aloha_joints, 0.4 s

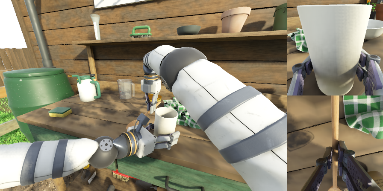R joints 142 -5 -37 45 32 -86 -141, 547 -300 78, 2 -3 -100, -86 -51 0, 11. L joints 116 4 74 96 -17 10 113, 387 -269 62, 16 -96 -21, -99 -15 -5, 72. Torso joints 401. Camera 131 -43 325, 83 -43 -34, -46 -89 0
[2.024, 0.065, 1.285, 1.676, -0.300, 0.182, 1.975, 0.60, 2.484, -0.095, -0.653, 0.783, 0.555, -1.500, -2.469, 0.09, 0.401]

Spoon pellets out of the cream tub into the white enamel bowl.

[2.095, 0.030, 1.235, 1.606, -0.302, 0.141, 1.950, 0.56, 2.605, -0.141, -0.780, 0.886, 0.569, -1.571, -2.284, 0.00, 0.402]
